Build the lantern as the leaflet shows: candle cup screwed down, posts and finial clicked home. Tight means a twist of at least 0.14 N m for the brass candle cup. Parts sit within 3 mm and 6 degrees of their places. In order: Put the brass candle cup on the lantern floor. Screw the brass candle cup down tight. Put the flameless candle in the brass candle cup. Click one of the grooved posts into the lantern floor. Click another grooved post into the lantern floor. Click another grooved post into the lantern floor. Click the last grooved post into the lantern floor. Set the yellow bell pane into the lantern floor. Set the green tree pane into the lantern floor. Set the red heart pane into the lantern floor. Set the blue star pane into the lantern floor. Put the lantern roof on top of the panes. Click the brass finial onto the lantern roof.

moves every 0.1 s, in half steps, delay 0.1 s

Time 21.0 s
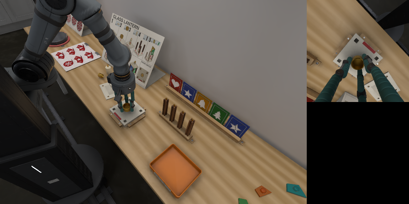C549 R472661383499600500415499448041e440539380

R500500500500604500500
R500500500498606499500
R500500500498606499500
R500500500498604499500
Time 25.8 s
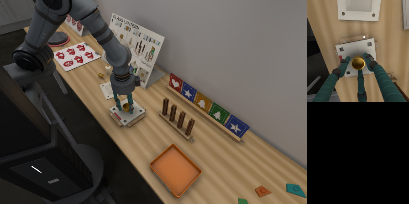C549 R472661383500600500519500598052e437541386

R500500500500398500500
R500500500502396501500
R500500500502396501500
R500500500500398500500
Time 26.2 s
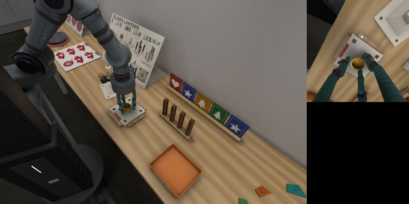C549 R472661383500600500443500582052e438540385

R500500500500398500500
R500500500502398501500
R500500500502396501500
R500500500500398500500
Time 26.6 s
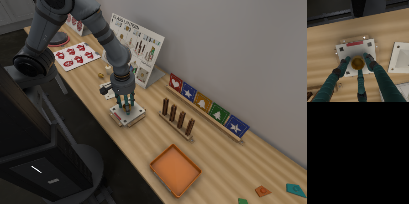C549 R472661383500600500402500517052e439539383

R500500500500398500500
R500500500500404500500
R501500498502442501500
R500500500502480501500
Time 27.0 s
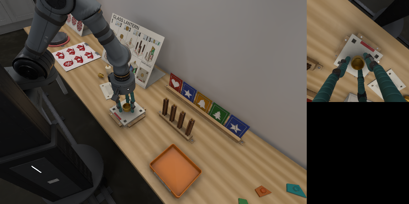C549 R472661383500600500415500448052e440539382

R500500500500498500500
R500500500500502500460
R500500500500502500460
R500500500500500500460
